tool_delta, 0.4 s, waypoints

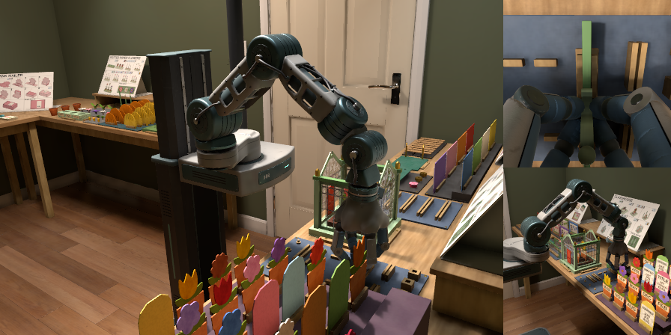R 216 512 815, 0 100 0, 15 0 -99, 13, tips 0 -16 155, 15 0 156, 0 16 156, -16 0 156. Base. Camera 552, -1 32 95, 100 4 0

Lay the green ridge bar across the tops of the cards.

R508478343500500483487t500519489i469500479m500468479r532500478 B500500500
